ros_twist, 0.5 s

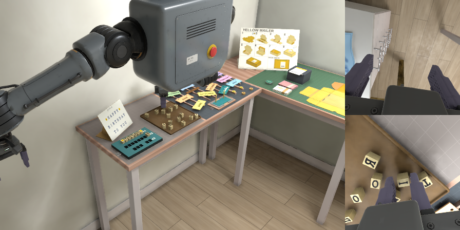R 478 -366 41, 0 0 -100, 78 -62 0, 27. L 338 526 185, 0 0 -100, 0 -100 0, 94. Base. Camera -710 743 977, 60 -60 -53, -71 -71 0

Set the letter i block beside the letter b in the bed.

right_twist: {linear: {x: 0.001, y: -0.001, z: -0.020}, angular: {x: 0.00, y: 0.00, z: 0.00}}
right_gripper: {position: 0.000}
left_twist: {linear: {x: 0.000, y: 0.000, z: 0.000}, angular: {x: 0.00, y: 0.00, z: 0.00}}
left_gripper: {position: 0.094}
cmd_vel: {linear: {x: 0.000, y: 0.000}, angular: {z: 0.000}}
